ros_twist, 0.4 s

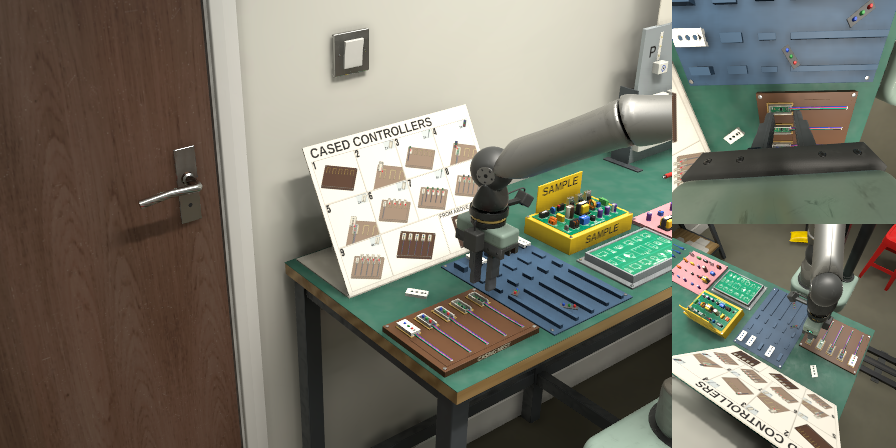R 417 160 57, 1 1 -100, -100 -7 -1, 27. Camera -548 1130 857, 74 -50 -45, -56 -83 -2

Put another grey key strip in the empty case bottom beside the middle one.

twist: {linear: {x: -0.031, y: -0.150, z: -0.015}, angular: {x: 0.47, y: -0.12, z: 0.97}}
gripper: {position: 0.012}
